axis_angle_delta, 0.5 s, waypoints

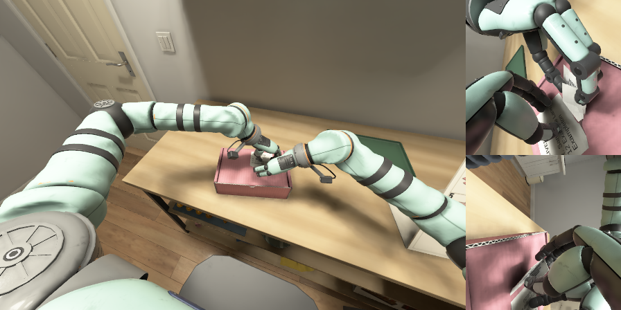R 430 55 103, 31 48 -82, -68 71 16, 26, tips 13 20 104, 18 58 105, 3 59 105. L 481 58 92, 15 0 -99, -24 97 -4, 25, tips 11 -21 103, 18 -58 105, 4 -58 105. Base. Head 21 42. Camera 138 30 511, 60 26 -76, 35 -93 -5

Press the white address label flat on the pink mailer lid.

right position: -0.6 0.7 0.0; gripper: 2.5; thumb: 0.0 0.0 0.0; index: 0.0 0.0 0.0; middle: 0.0 0.0 0.0
left position: -0.1 0.0 -0.5; rotation: -0.88 0.47 0.01 0.2; gripper: 2.6; thumb: 0.7 0.1 0.2; index: 0.0 0.0 0.1; middle: 0.0 0.0 0.0
